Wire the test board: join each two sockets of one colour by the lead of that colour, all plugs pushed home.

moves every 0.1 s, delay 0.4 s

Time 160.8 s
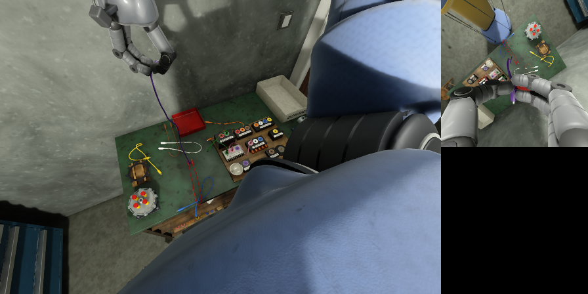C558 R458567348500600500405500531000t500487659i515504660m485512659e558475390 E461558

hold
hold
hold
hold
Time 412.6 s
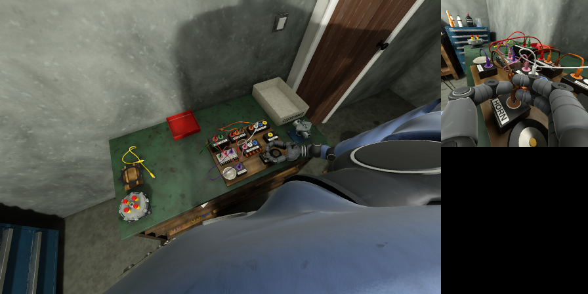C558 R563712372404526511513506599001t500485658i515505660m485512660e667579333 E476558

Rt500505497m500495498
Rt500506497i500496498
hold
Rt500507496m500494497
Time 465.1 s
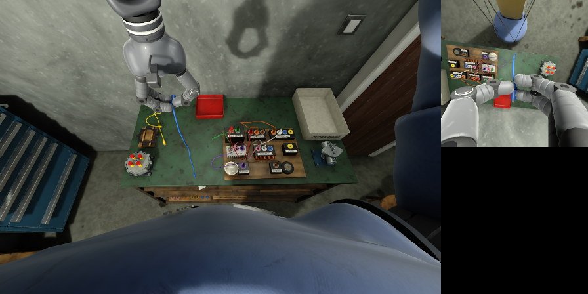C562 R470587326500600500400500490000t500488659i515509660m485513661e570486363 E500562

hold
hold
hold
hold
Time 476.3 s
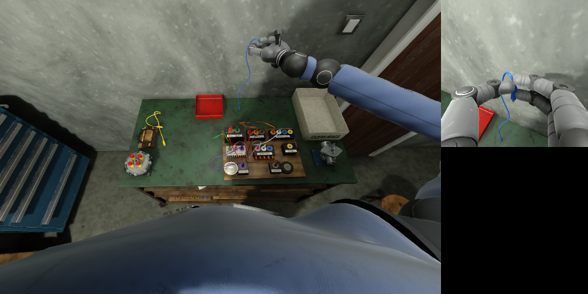C562 R542614438467526591594497535000t500489659i515507659m485513661e671598306 E500562

hold
hold
R498497499
hold
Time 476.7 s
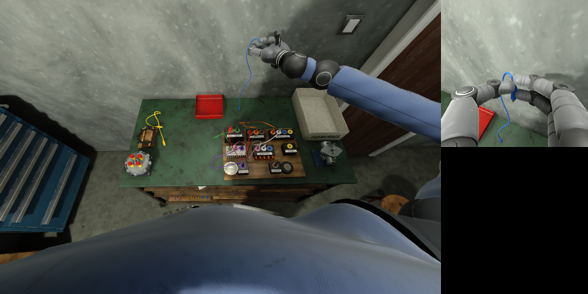C562 R541614438467526591594497535000t500489659i515507659m485513661e671599305 E500562

R498498498
hold
hold
hold
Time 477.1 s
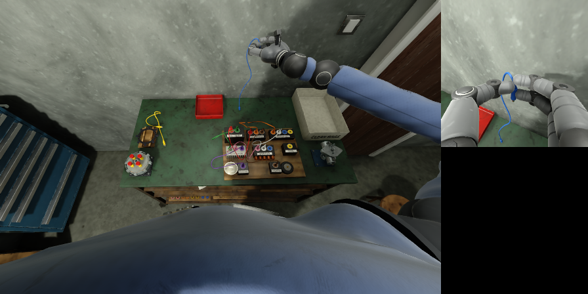C562 R541614438467526591594497535000t500489659i515507659m485513661e671599305 E500562

hold
hold
R511504489
R525511478499500500500
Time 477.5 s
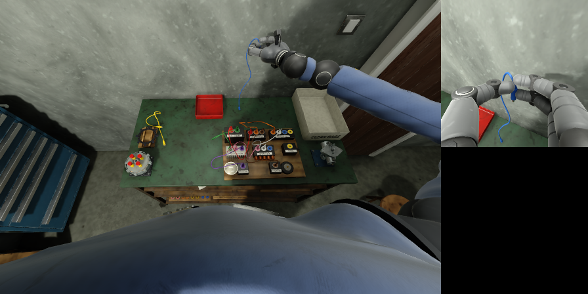C562 R541614438467526591594497535000t500489659i515507659m485513661e671599306 E500562

R536515470e528482459
R541517466499500499500t500511492
R542520465t500508495i500497498m500491496
R541521465499500499500i500496498
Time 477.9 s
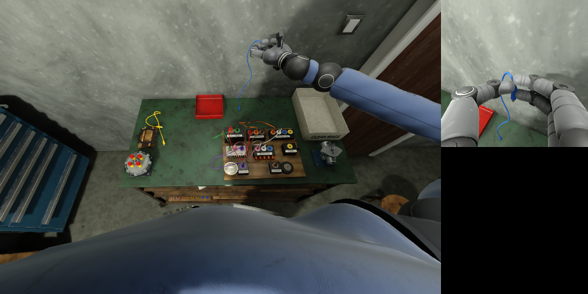C562 R543615436467526591594497535000t500489659i515507659m485513661e673598303 E500562

R540524466498500499500t500510494i500495497m500489495
R537527468t500511493i500494497
R536534470499500499500t500510493
R532540473498500499500t500507496i500497499m500492497
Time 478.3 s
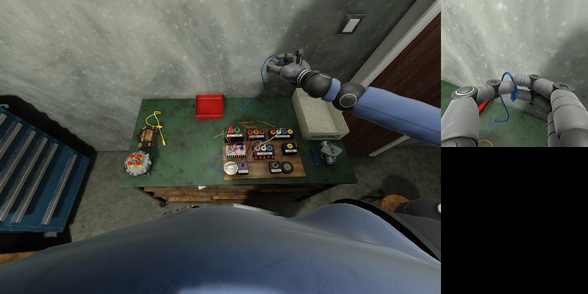C562 R563624421467528590594497535000t500488659i515507659m485513661e684589284 E500562

R526545477
R521550480e502501488
R518553483i500497498m500492496e499508495
R515553485
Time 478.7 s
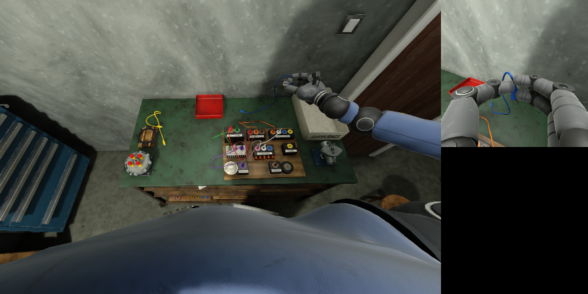C562 R580639407468531589594497535000t500488659i515507659m485513661e692580266 E500562

R513556486501500500500
R512556488502500500500
R509557491504500501500
R506556493505501501500
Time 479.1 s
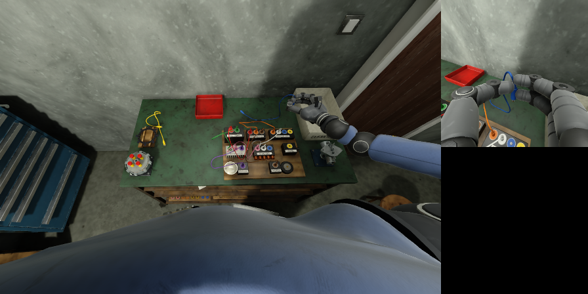C562 R590662399467532589593497536000t500488660i515507660m485512661e692580260 E500562

R504551494503501501500e486535507
R502543497t500508495
R500531499t500509494i500496497m500491495
R498521498t500508495i500497498m500492496
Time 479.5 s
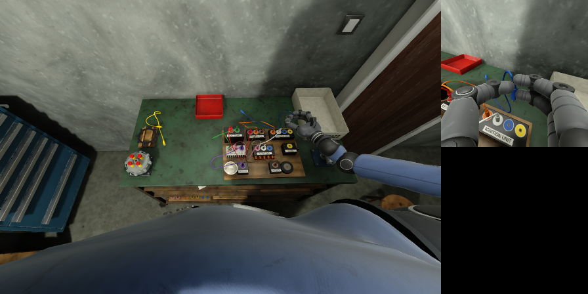C562 R595687395466528590593497536000t500488660i515507660m485512661e689593260 E500562

R499509499t500507495
R499501499
hold
hold
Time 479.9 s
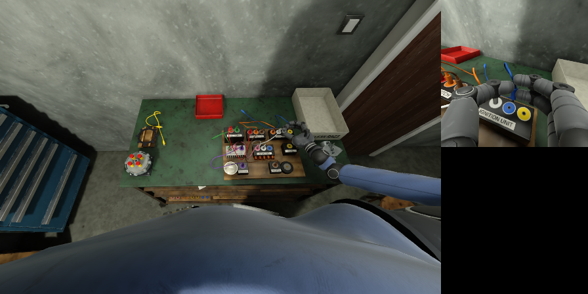C562 R596704394466525591593497536000t500488660i515507660m485512661e683606262 E500562

hold
hold
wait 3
R500498499
hold
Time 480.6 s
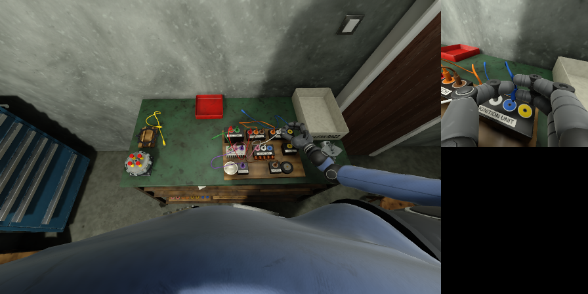C562 R596707394467526591594497535000t500488660i515507660m485512661e683608263 E500562

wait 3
R496503499500500501500
R494507498499501502500
R496507498
R498505500
R498503501
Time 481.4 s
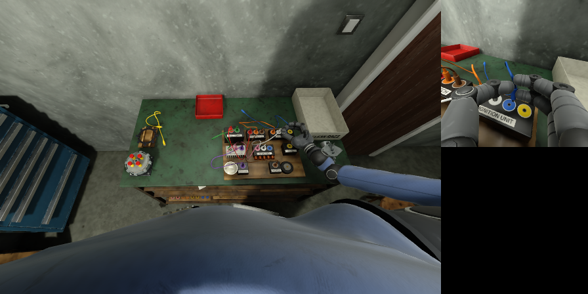C562 R596707394467526591594497535000t500488660i515507660m485512661e683608263 E500562

R498501501
R498501500
Rt500509494i500495497m500491496
R500501498t500510494m500490496
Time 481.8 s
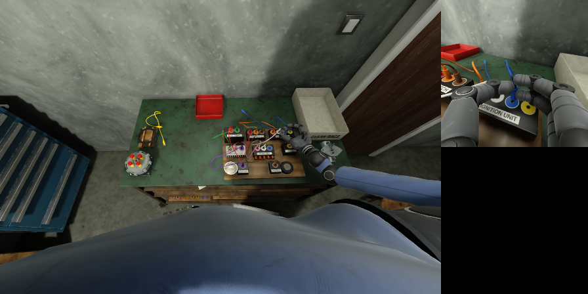C562 R595710394467526591594499534000t500488660i515507660m485512661e681610263 E500562

R501502497t500511493i500494496m500489495
R501502496t500512492i500493495
R501502495t500514491i500492495m500488494
hold
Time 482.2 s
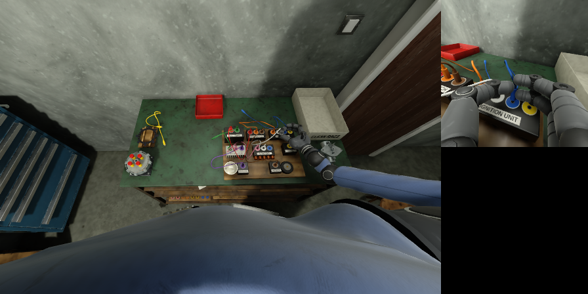C562 R595711395467526591594499534000t500488660i515507660m485512661e681611264 E500562

hold
hold
hold
R500500497504499501500t500518487i500488493m500483490
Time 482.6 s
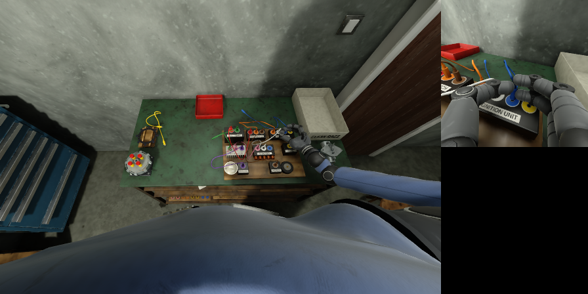C562 R595711394467526591594499534000t500488660i515507659m485512661e681611263 E500562

R500500496507499503500t500521485i500486492m500481489
R500501497505500502500t500521484i500486491
R499503498
R499506498t500521484m500480488
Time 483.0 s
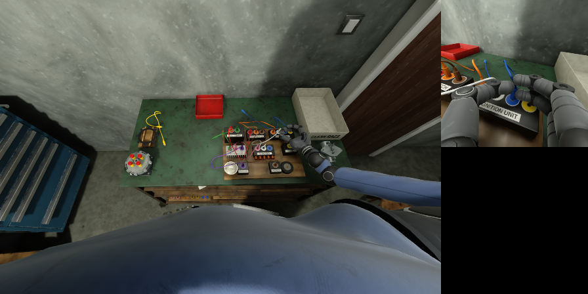C562 R595711394467525591594500534000t500488660i515507659m485512661e681611263 E500562

R500508498
R500510497
R500510498e497506503
Re498504502
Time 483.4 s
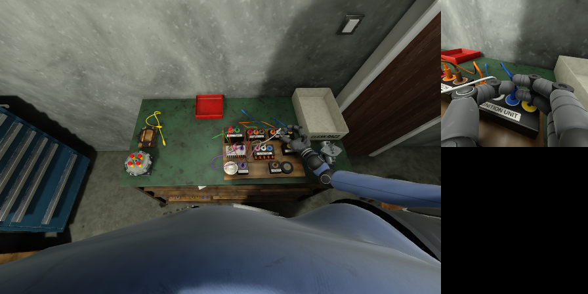C562 R595711393466518592594500535000t500489660i515506659m485512661e679615262 E500562

hold
R500509497
hold
hold
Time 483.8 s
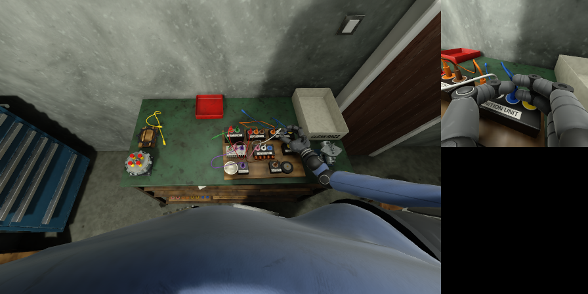C562 R596712394466518592594500535000t500489660i515505659m485512661e679616264 E500562

R500504498
R499500499i500487492m500480489
R499500500t500514489i500493495m500487492
Rt500501495i500505499m500498496
R499500499t500491499i500514501m500507499
Rt500490500i500515502m500509500
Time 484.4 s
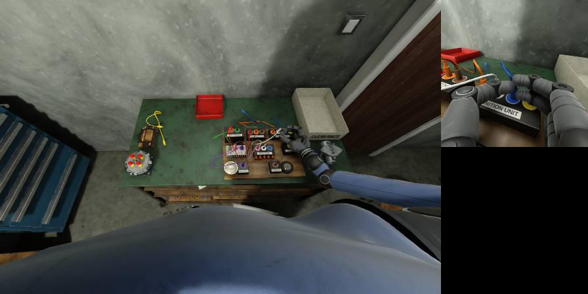C562 R596712394466518592594500535000t500489660i515505659m485512661e679616264 E500562

Rt500490501i500513502m500509501
Rt500496501i500505501m500504501
Rt500499500i500501500m500501500
Rt500501500i500499500
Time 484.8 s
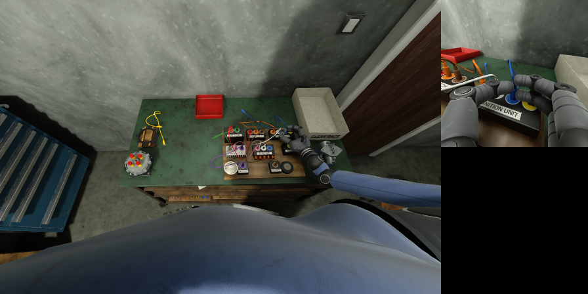C562 R595712393466519592594500535001t500487658i515508658m485512660e679615263 E500562

Rm500499500
Ri500499500
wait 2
R501486493t500499500i500501500m500501500
R503473488500500498500
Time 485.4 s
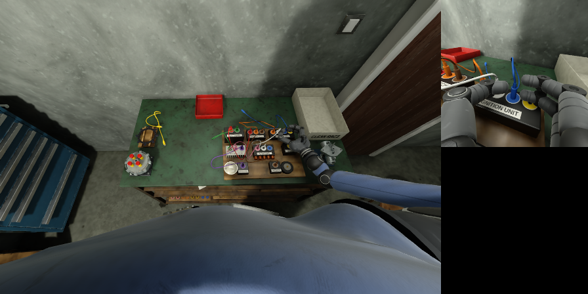C562 R595712393466519592594500535019t500478659i515520660m485520660e679616262 E500562

R500461491500497487500e519461497
R494454498499494474500t500499500m500501500
R486458509498491466500
R478467518497488463500
R474477522496485463500
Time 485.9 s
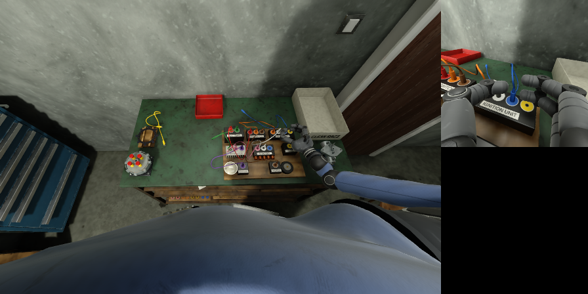C562 R596705390466521592594496535021t500478659i515521660m485521660e682611260 E500562

R473484523495483462500
R474488523495480463500e496490531
R474490522494478464500e493492537
R474492522494476465500e488496543
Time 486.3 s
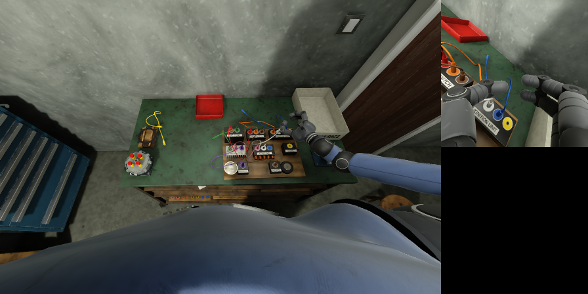C562 R589689395469540586573453549022t500477659i515521660m485521660e688594263 E500562

R474494522493474466500
R475496522492473468500
R475496522492471470500
R476497521492470472500e469494563
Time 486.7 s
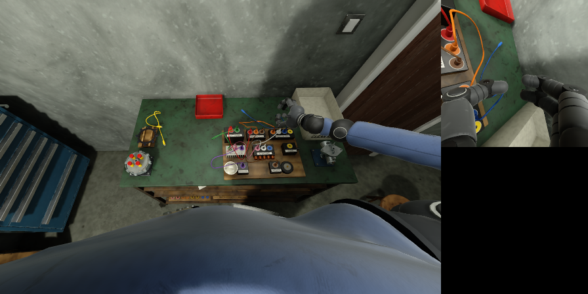C562 R580686404472559576528430565022t500477659i515521660m485521660e686591276 E500562

R474498521491468473500
R474500521490467475500
R474503521489466477500
R474506521489465479500e450489562
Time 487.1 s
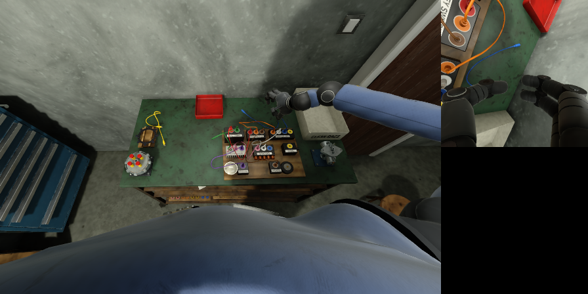C562 R570685413477577559464437569022t500477659i515521660m485522660e677591298 E500562

R473509521488464481500e446487560
R473512522488463483500e442489556
R474516521488464486500e439491551
R475521521488464488500
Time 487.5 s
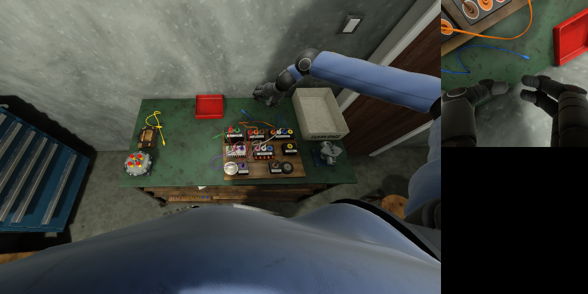C562 R560686422485591539415468542022t500477659i515521660m485522660e660587326 E500562

R476525520489464491500
R478531518492467493500
R481533516495471496500
R485531512497482498500
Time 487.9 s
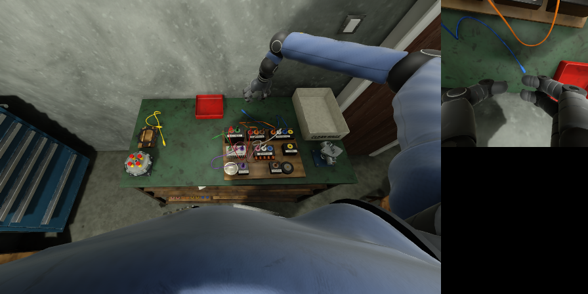C562 R549692431493598516401495490022t500477659i515521660m485522660e636582350 E500562

R489525508500494499500
R493513503
R498503500
hold
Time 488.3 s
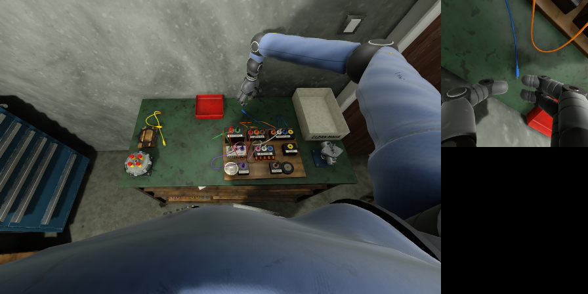C562 R540707440499600499420499440022t500477659i515521660m485522660e612583363 E500562

hold
hold
R501508493500499500500
R504519486
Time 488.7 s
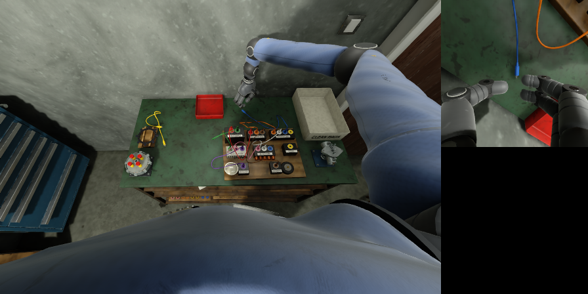C562 R538713442500600500421500439022t500477659i515521660m485522660e605587365 E500562

R506527484500498500500
R506528487
R503526491
R501520496
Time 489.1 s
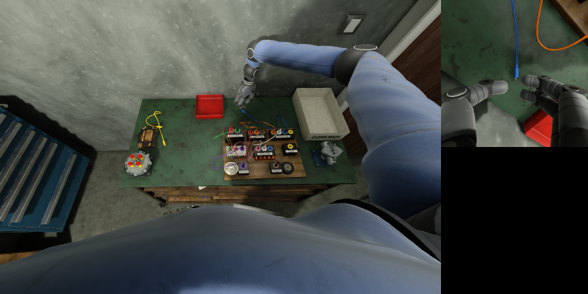C562 R538714441500600500421500438022t500477659i515521660m485522660e605588364 E500562

R499513498
R499508499
R499503499
hold
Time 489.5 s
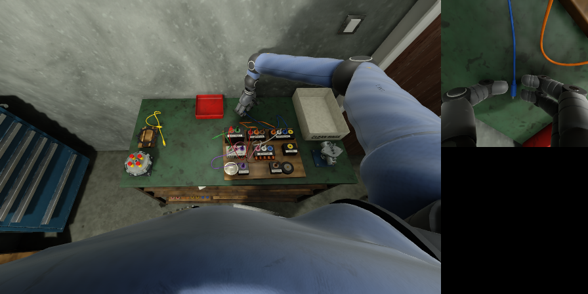C562 R540728436500600500422499437022t500477659i515521660m485522660e606595362 E500562

Ri500501501
hold
hold
R500500498m500501501
